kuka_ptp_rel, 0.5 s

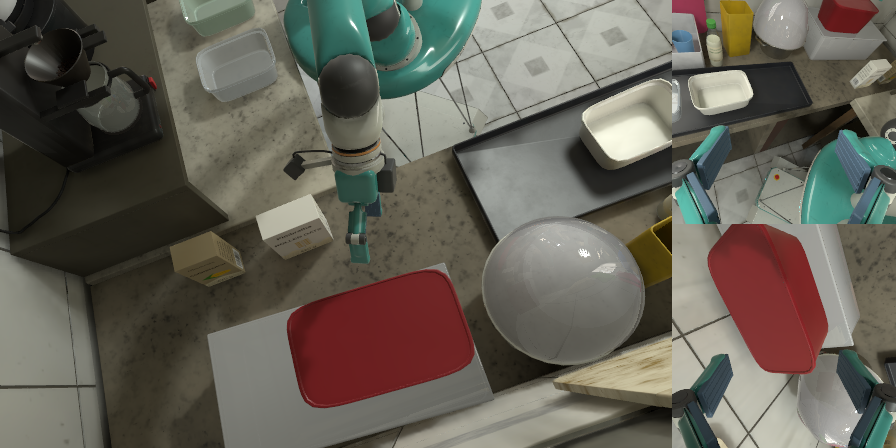R joints 53 4 64 162 -63 107, 302 -704 412, 23 -49 -84, -25 80 -54, 96. L joints -8 -1 101 37 67 115, 415 75 438, 18 -82 -55, -90 -36 25, 96. Torso joints 589. Camera 456 -855 1068, -29 21 -93, 88 44 -18

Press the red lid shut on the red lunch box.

END
